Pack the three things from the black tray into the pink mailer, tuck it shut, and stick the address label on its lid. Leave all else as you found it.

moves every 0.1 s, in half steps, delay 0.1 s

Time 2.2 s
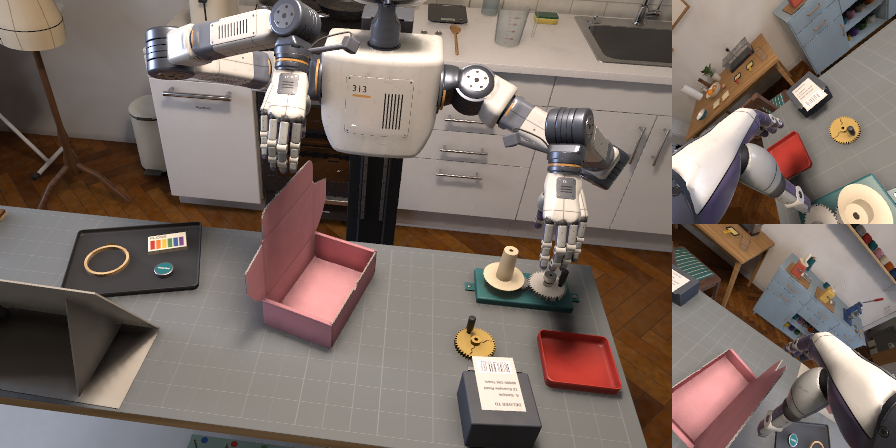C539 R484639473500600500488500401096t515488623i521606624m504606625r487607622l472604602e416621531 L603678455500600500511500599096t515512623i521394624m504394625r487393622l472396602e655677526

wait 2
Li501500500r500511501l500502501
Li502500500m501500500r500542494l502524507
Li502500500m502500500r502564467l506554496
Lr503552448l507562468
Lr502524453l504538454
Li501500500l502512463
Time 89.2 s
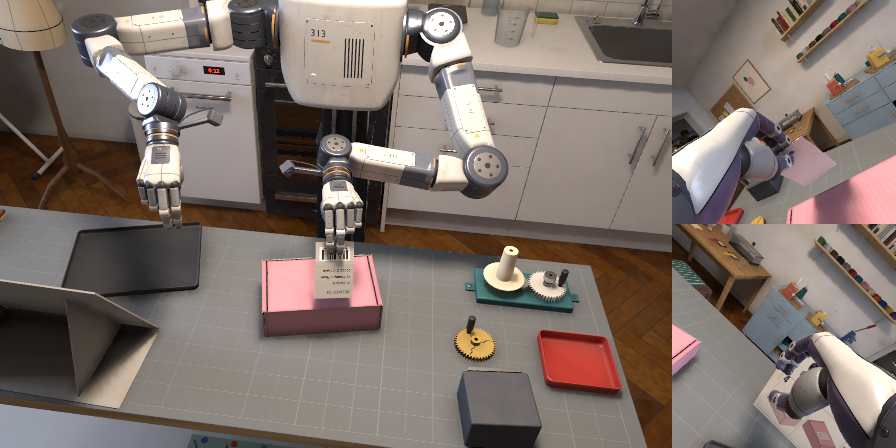C539 R426674463503597475512474404030t515524624i524569626m506569625r490540566l479539559e368628562 L501686459507575434492566574000t515458624i523446625m505448625r490458556l478459551e579674508

L490502507e486504500
hold
hold
hold
hold
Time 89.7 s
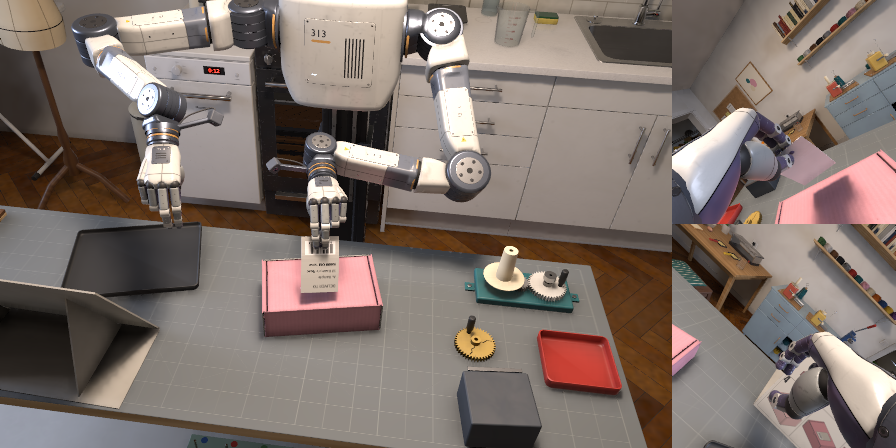C539 R426674463503597475512474404030t515524624i524569626m506569625r490540566l479539559e368628562 L496687463507574433491567573000t515458624i523446625m505448625r490458556l478459551e574676508

L500510500501500499500
L501522501
L501528501t500488496r500499500
L501528501
L500528506501500501500
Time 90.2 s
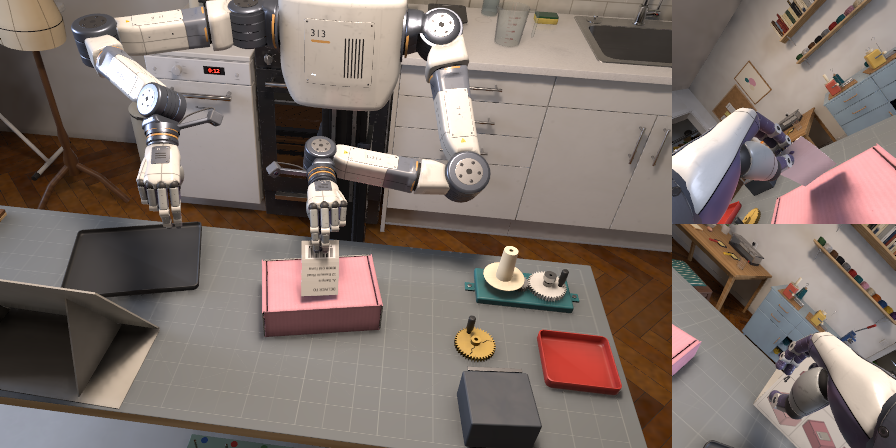C539 R426673463503597475512474404030t515524624i524569626m506569625r490540566l479539559e368628562 L496690463508574434492567574000t515458624i523446625m505448625r490458556l478459551e574678509

L499528513503500500500
L499528518506500500500
L498530523507500501500t501487495i500506498m500507497e497510509
L496530524507500501500
L496532524507500501500
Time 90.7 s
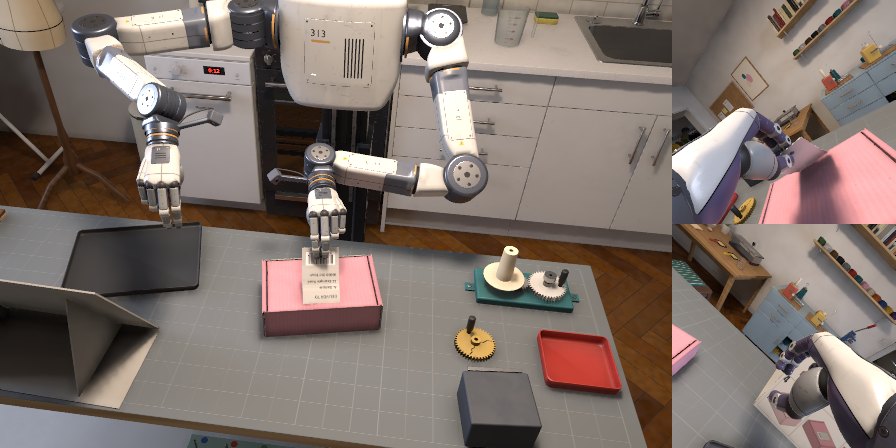C539 R426674463503597475512474404030t515524624i524569626m506569625r490540566l479539559e368628562 L496697466508577436491564576000t515458624i523446625m505448625r490457556l478459551e574681511

L497532520508500500500t500487495
L497534520508500500500
L497534517508500500500
L499534516507500501500
L499522510
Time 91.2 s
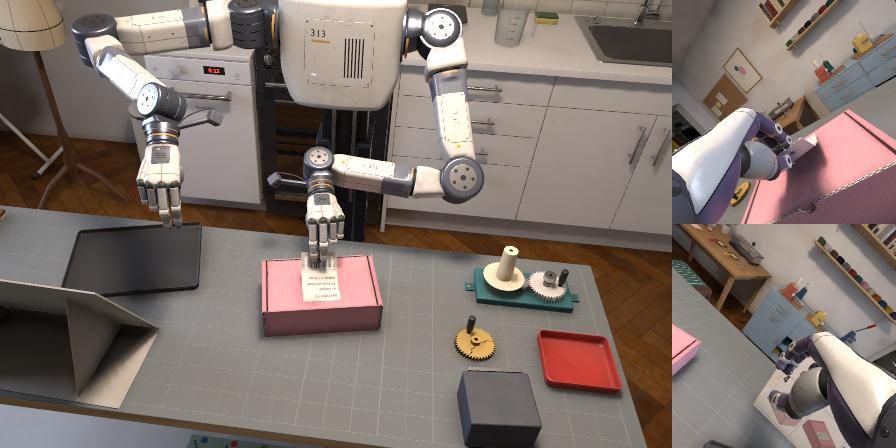C539 R426674463503597475512474404030t515524624i524569626m506569625r490540566l479539559e368628562 L496706472507581441491559580000t515458624i524446625m506448625r490457556l478459551e573684515

L499508504501500501500
hold
hold
L503496494523500502500t500490496i499504498m500505497e503490491
L504492490544500504500t500497499i500501500m500502499
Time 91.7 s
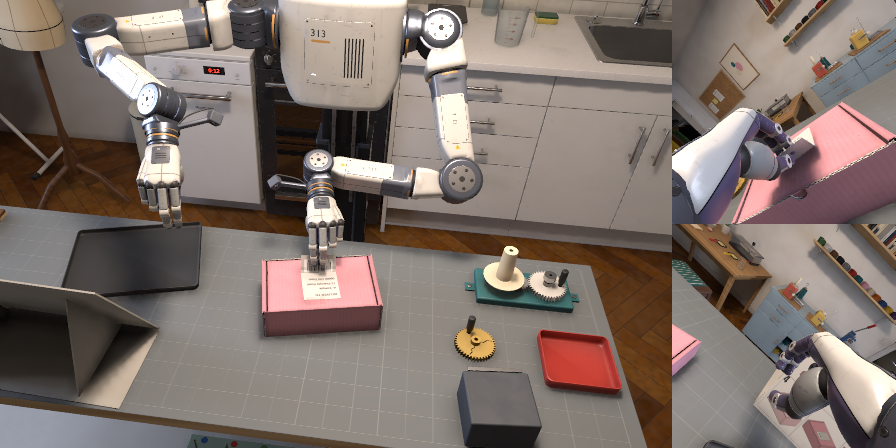C539 R426674463503597475512474404030t515524624i524569626m506569625r490540566l479539559e368628562 L495709473507582443491557581000t515458624i524446625m506448625r490457556l478459551e573686516

L503490489555500506500t500501500i500499500m500499500
L501498490558500506500t500503500i500497500m500497500
L500502489555500506500t500505500i500495500m500495500e494490489
L500506489552500506500t500518500i500484501m500483500r500502503l500500503e493490487
L501510490547500506500t500520499i500488501m500485500r500503504l500501503e491492492
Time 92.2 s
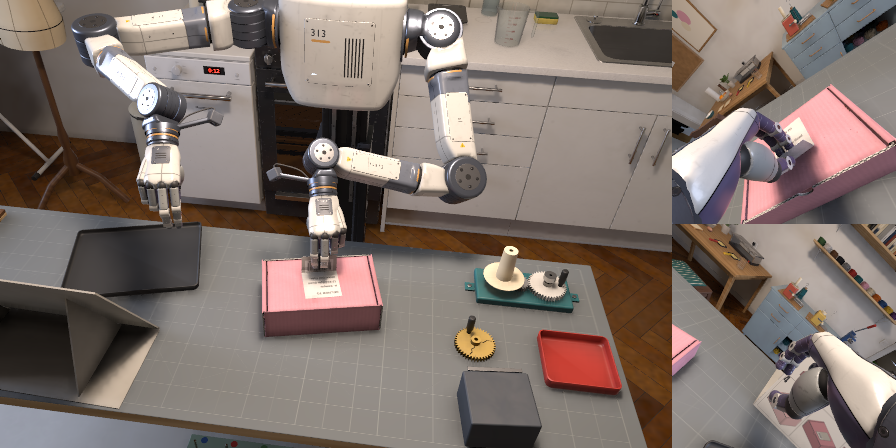C539 R426673463503597474512474404030t515524624i524569626m506569625r490540566l479539559e368628562 L496709472503599483489517598001t515461624i524444625m506445625r490457556l478459551e573683514

L503514491541500504500t500519498i500491500r500502507l501502506e491496494
L501516493533500504500t500512499m500497500l500501504
L500516494523500502500t499506499r500500504l500500503
L500512500513500501500t499502501i500498501r500500503l500501503
Lt500492500i500500501m500501500r500500501l501501502
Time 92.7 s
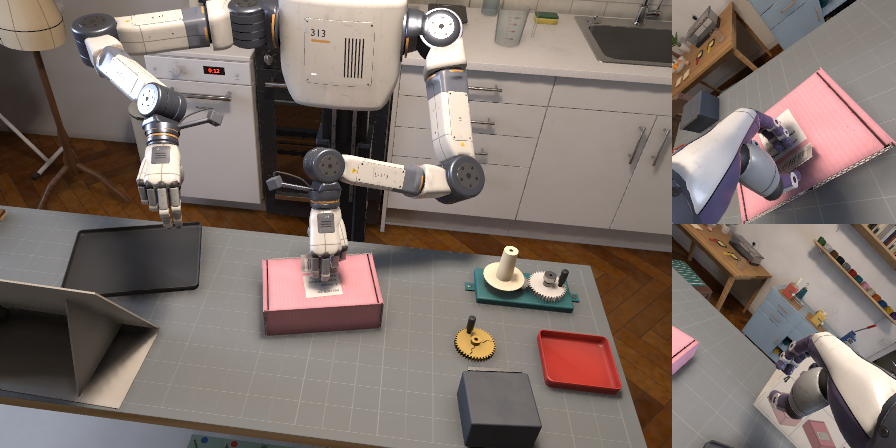C539 R426674463503597475512474404030t515524624i524569626m506569625r490540566l479539559e368628562 L496712471499599516489484598032t515481623i524434624m506432624r490460564l478460557e571682512

Lt501485499i499502500m500503499r500499498l501500499
Lt501483497i499504499m500505498r500500497
Lt501488498m500504499r500500497l501500497
L500504506497500500500t500497500i500499500m501500500l501500499
L500502517493500499500t499513503i501487502m500488502r500500501l500500501
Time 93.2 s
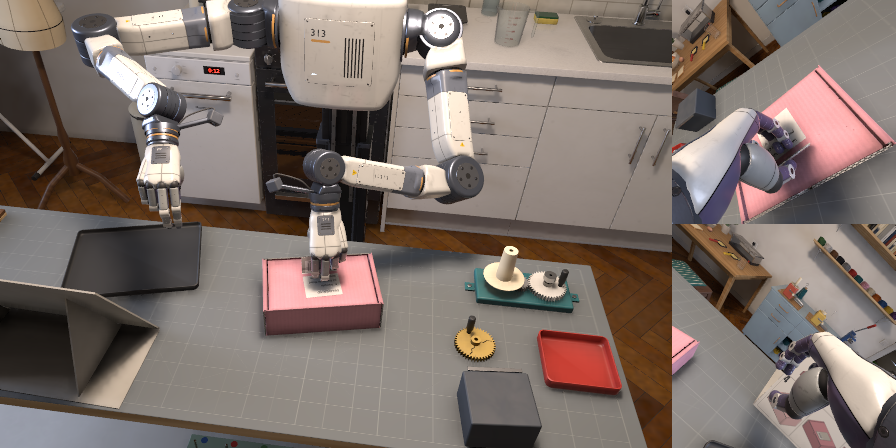C539 R426674463503597475512474404030t515524624i524569626m506569625r490540566l479539559e368628562 L496712471498598518489482598014t516466621i523438624m506436623r490459562l479460557e570682512

L500502525490500499500t499528503i501476502m500476502l500500502
L499502527490500499500t499530502i501475502m500475502r500500502
L499506518493498499500i501475500m500479500r500500502l500500502
L500508511496498499500i500480499m500485500r500500502
L500502506496500499500i500484498m500489500
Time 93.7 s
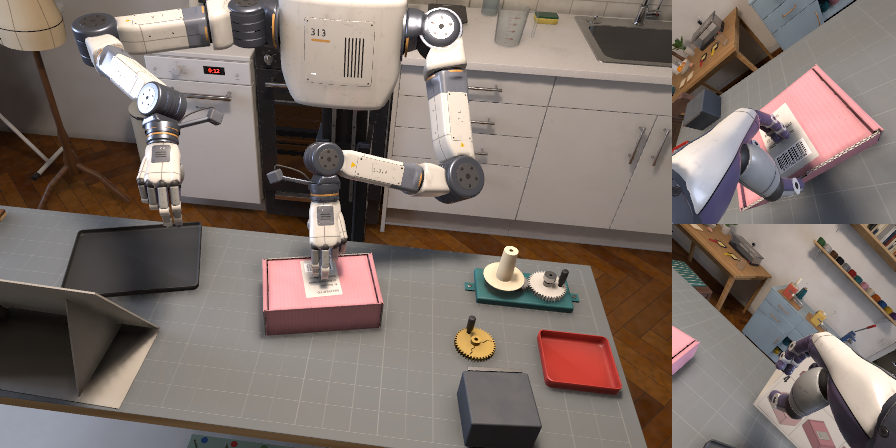C539 R426673464503597474512474404030t515524624i524569626m506569625r490540566l479539559e368628562 L495711476499599510489490599065t515494625i524416626m506413625r490460564l479461558e571684514

L501488501496500499500i500489498m500493500r500500501
L504484484496500499500i500499500
L504492459i500507501m500502500
L505508452i500508501m500506500
L504520470i500506501
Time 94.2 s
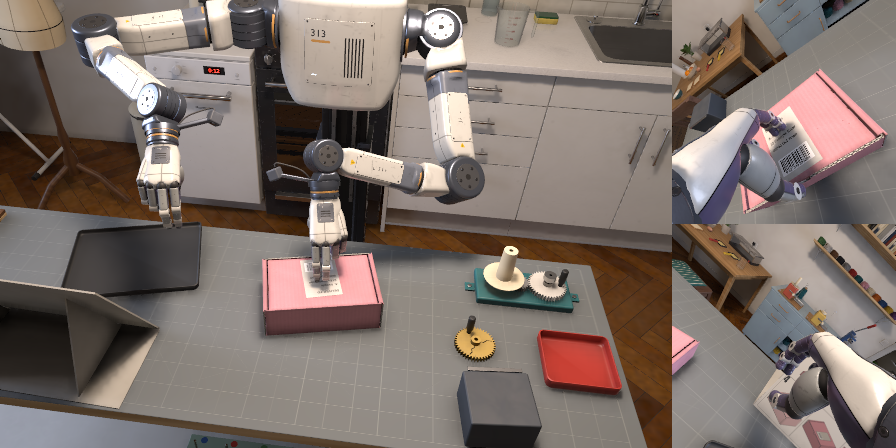C539 R426673463503597475512474404030t515524624i524569626m506569625r490540566l479539559e368628562 L496710474500600507489493599080t515498624i524403625m506402625r490460566l479461559e571683513

L503520491m500504500
L501512501
L500502503500500500500e503496497
L499486501m500501501e501490490
L501480490496500499500i500501500
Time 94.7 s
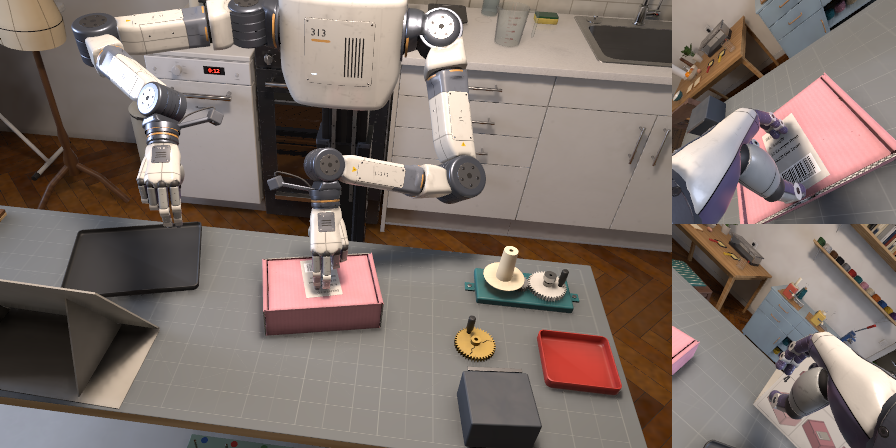C539 R426673463503597474512474404030t515524624i524569626m506569625r490540566l479539559e368628562 L496711470499600506489494599075t515498624i524408626m506408625r490460566l479461559e572682513

L504490470483500497500
L505508466483500497500
L504524479497500500500
L503526491507500501500
hold
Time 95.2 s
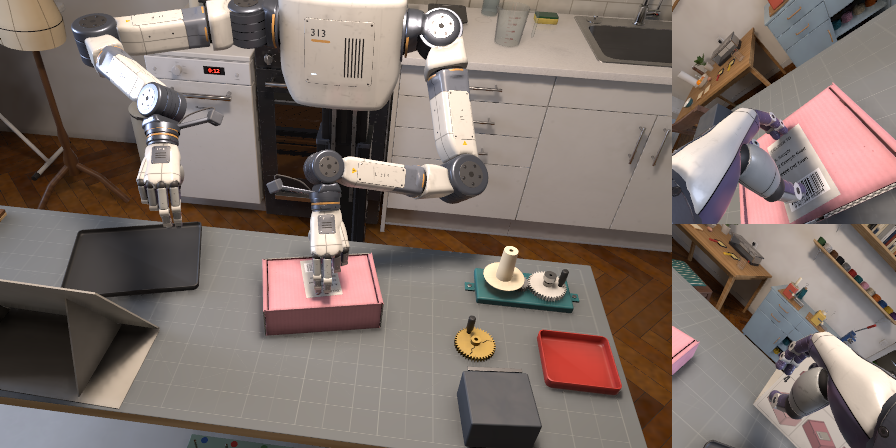C539 R426673463503597474512474404030t515524624i524569626m506569625r490540566l479539559e368628562 L497711464501600499489501599074t515498624i524409626m506409626r490460566l479461559e573681512

L500510503497500500500
L499510504484500499500m500498501
L499510504483500497500
L500508503490500499500
L500504503t501499500
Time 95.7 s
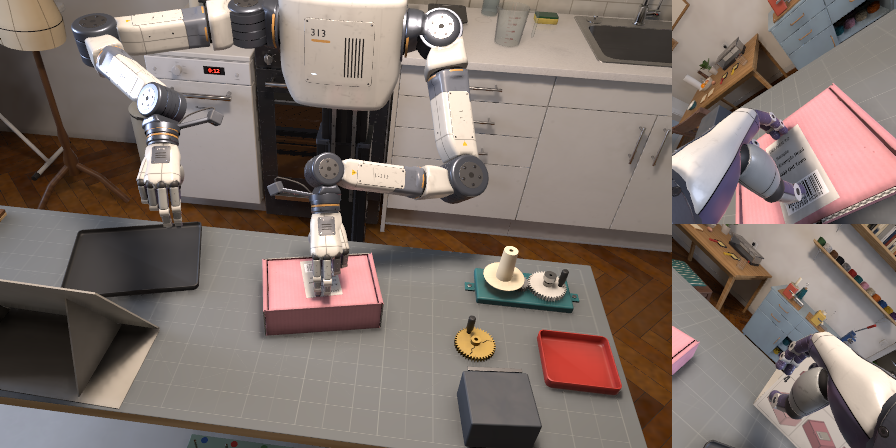C539 R426673463503597474512474404030t515524624i524569626m506569625r490540566l479539559e368628562 L497712464501600492489508599075t514499624i524409626m506408626r490460566l479461559e573682513

L501492501499500499500
L501484493496500499500m500501500
L502484475490500499500
L502496472489500497500
L503512483493500499500
